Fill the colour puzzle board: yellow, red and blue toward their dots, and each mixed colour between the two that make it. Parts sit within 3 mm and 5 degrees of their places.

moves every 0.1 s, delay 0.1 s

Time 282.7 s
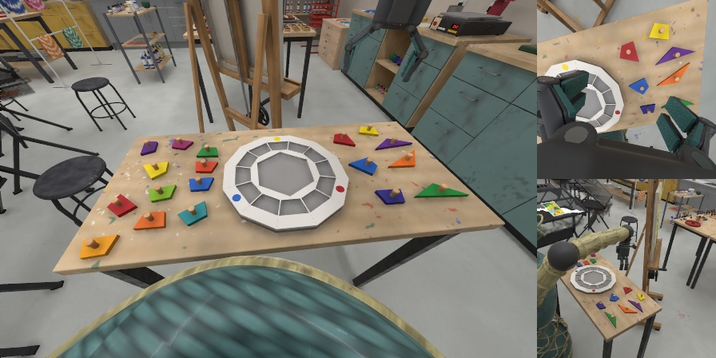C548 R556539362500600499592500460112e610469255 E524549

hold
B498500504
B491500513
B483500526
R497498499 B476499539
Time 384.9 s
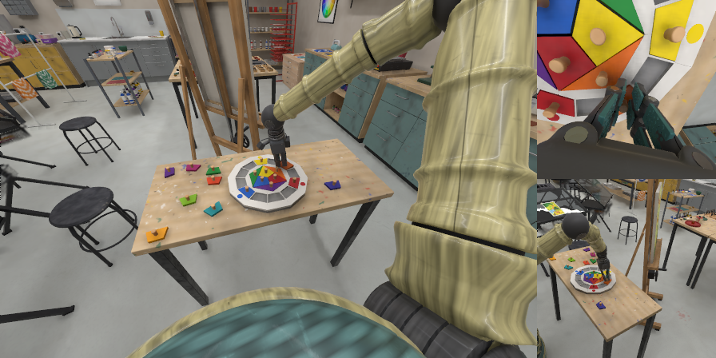C543 R510626410517597516503484599013e577494348 E479543

R501500501493500506500e525517505
R502501501492500508500
R502502501492500508500
R502502502493500507500
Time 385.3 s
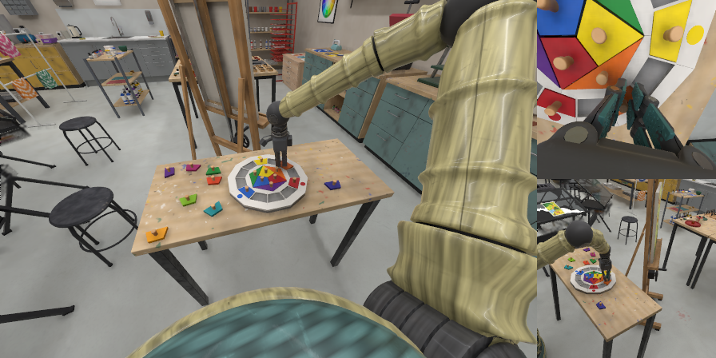C543 R510626411508599506503494600013e586501350 E479543

R501501501496500505500
hold
hold
hold
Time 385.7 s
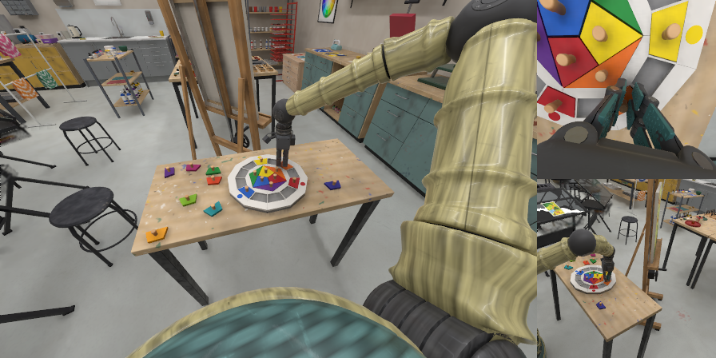C543 R511626411500600499504501600013e593506351 E479543

R500501500500500500511
hold
hold
hold
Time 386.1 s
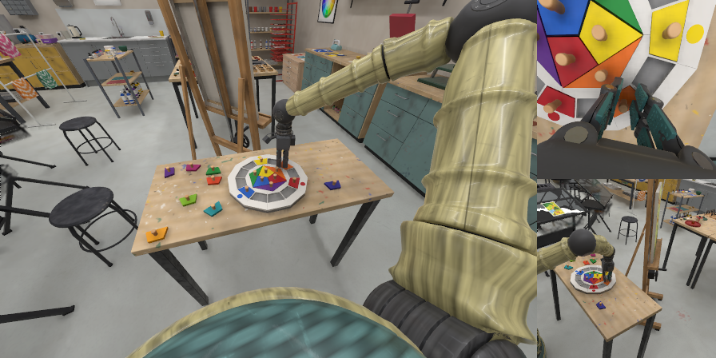C543 R511627411501600499504501600024e593506351 E479543

R499496499
R499490499
R496486499
R490485499
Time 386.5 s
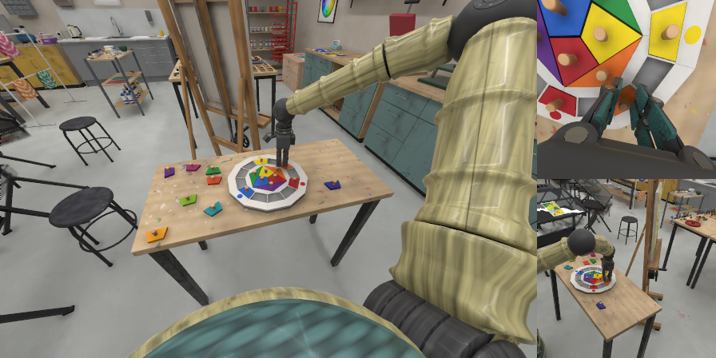C543 R511625411501600499504501600024e593505350 E479543

R480485500500501499512e487493502
R470485499500502499500e479493504
R460489498500502500500e470493507
R451495498500502500500e461495510
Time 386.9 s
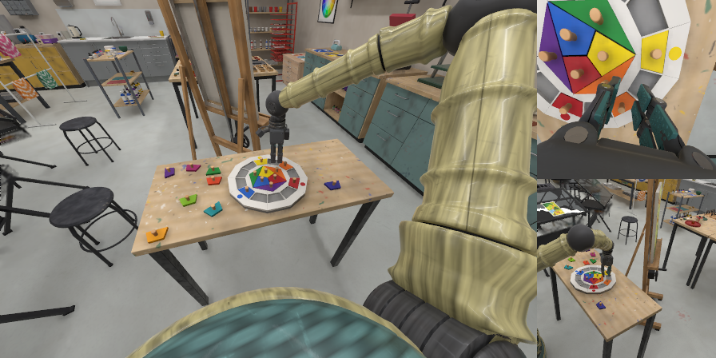C543 R503619411502600499505501600036e587502350 E479543

R444499498500502500500e454496512
R441500498500503501500e451498512
R440500497501503501500e451500510
R440500497501502501500e451502509
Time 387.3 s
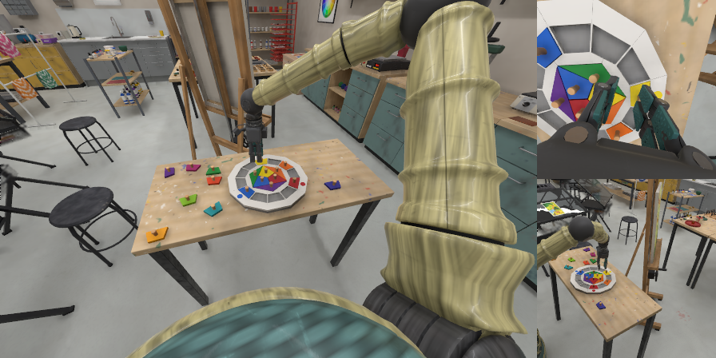C543 R479617410501600499509501600036e567501355 E479543

R441500498500502501500e451504508
R441500498500503500500e450506506
R441500498501503500500e451508504
R440499497501503501500
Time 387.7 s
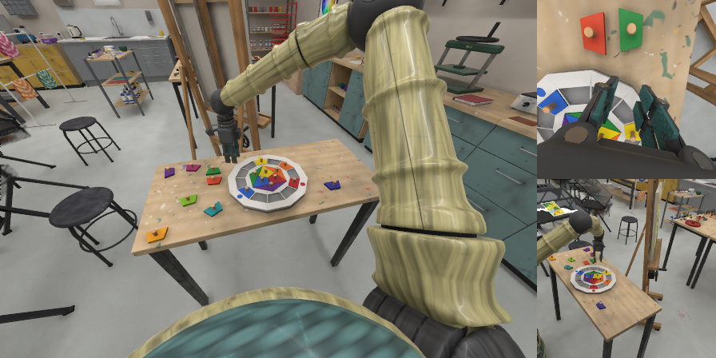C543 R453618409502600499513501599036e544502359 E479543

R440499497500503501500
R441499498500502501500
R441501498501502501500e453515500
R441500498501503501500e453517498
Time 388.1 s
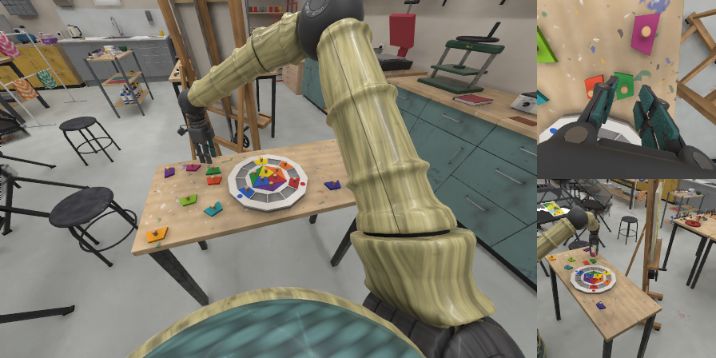C543 R427617408502600499517501599036e522507359 E479543

R442502498501503501500e451519496
R441504498501503501500e451523494
R445507498e453525494
R450509498501502501500e457525493
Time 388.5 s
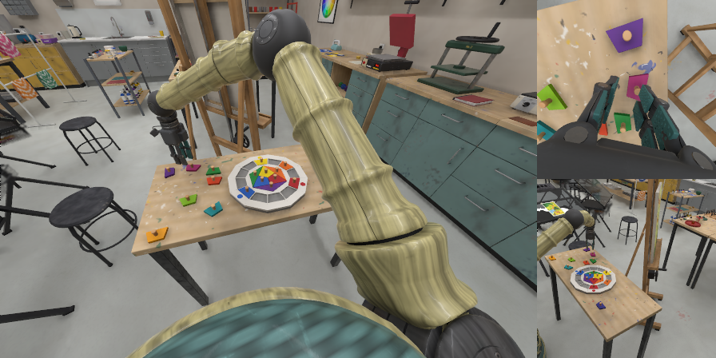C543 R400618407501600499521501598036e500516358 E479543

R459510499501502501500e464523493
R468510499e471522495
R478508500501501501500
R488505500
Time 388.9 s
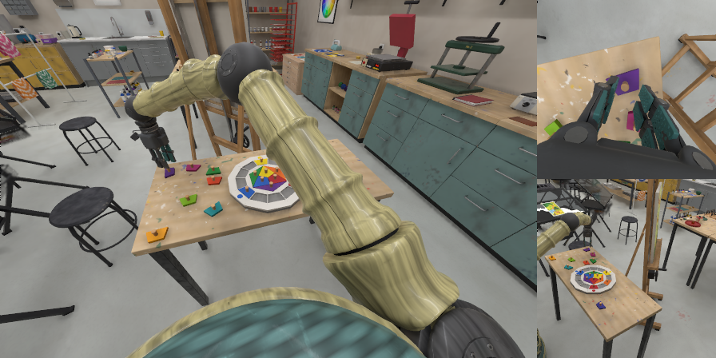C543 R381623406501600499523500597036e483528355 E479543

R495502500
R499501501
hold
hold
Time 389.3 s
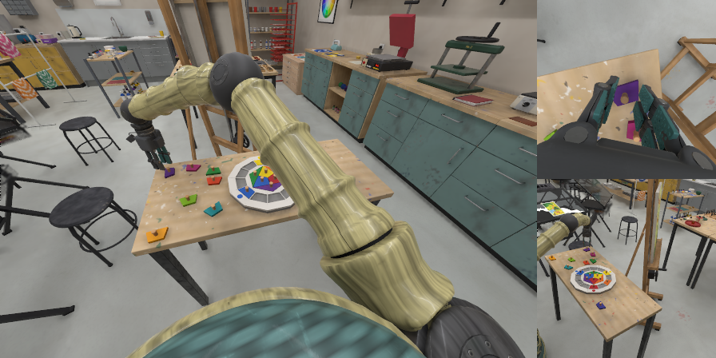C543 R378624406500600500524500597036e479530354 E479543

hold
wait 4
R501500500
hold
hold
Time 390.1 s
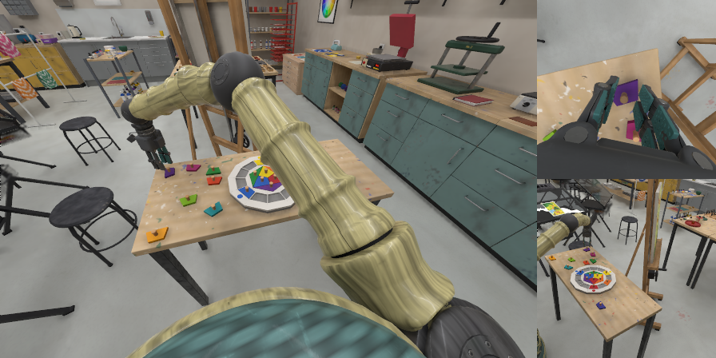C543 R378624406500600500524500597036e480530354 E479543

hold
R499507500
R499513500
R500514500
R500510499
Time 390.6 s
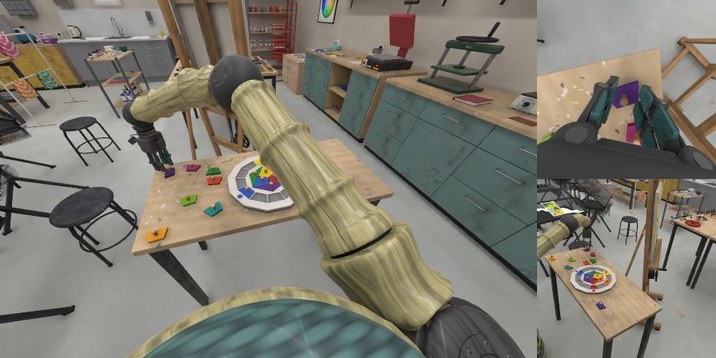C543 R378627406500600500524500597036e479532354 E479543

R500505499
hold
R500500500500500500464
hold
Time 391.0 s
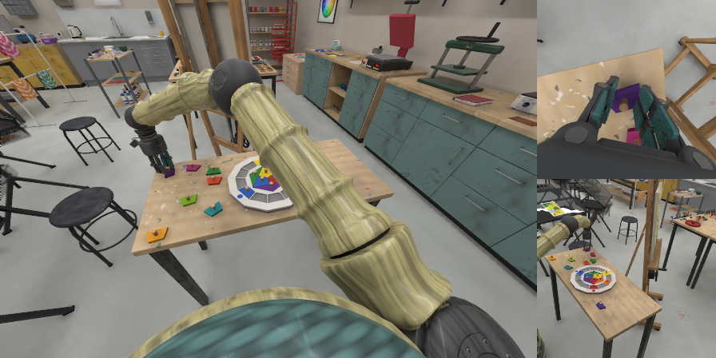C543 R378630406500600500524500597036e479533355 E479543

hold
hold
hold
hold
R503493499
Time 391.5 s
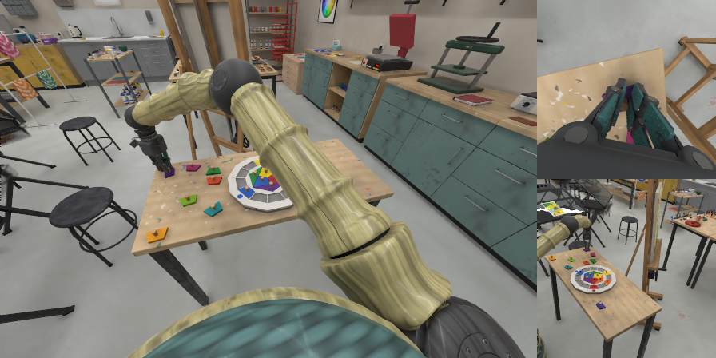C543 R378630406500600500524500597012e479533355 E479543

R506485497500498500500
R514479494500495500500
R522477491500492500500
R532476487499489500500e536470504
